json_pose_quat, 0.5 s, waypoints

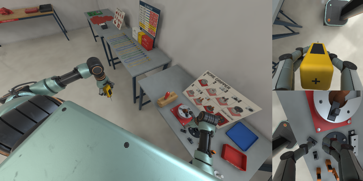R 441 -268 88, 8 -2 -100, 68 -73 7, 25, tips 0 -22 145, 12 22 147, -12 19 146. L 352 373 280, 0 0 -100, -100 0 0, 36, tips 0 26 145, 12 -27 146, -12 -27 146. Base. Camera 116 31 830, 50 24 -83, 43 -90 0
{"right": {"position": [0.441, -0.268, 0.088], "rotation": [0.024, 0.930, 0.366, 0.034], "gripper": 0.025, "thumb": [0.000, -0.022, 0.145], "index": [0.012, 0.022, 0.147], "middle": [-0.012, 0.019, 0.146]}, "left": {"position": [0.352, 0.373, 0.280], "rotation": [0.002, 0.706, -0.709, 0.002], "gripper": 0.036, "thumb": [0.000, 0.026, 0.145], "index": [0.012, -0.027, 0.146], "middle": [-0.012, -0.027, 0.146]}, "base": [0.000, 0.000, 0.000]}

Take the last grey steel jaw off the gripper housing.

{"right": {"position": [0.519, -0.247, 0.120], "rotation": [0.038, 0.999, -0.030, 0.021], "gripper": 0.028, "thumb": [0.000, -0.023, 0.145], "middle": [-0.012, 0.022, 0.147]}, "left": {"position": [0.353, 0.373, 0.281], "gripper": 0.021, "thumb": [0.000, 0.001, 0.136], "index": [0.012, -0.006, 0.140], "middle": [-0.012, -0.007, 0.140]}}
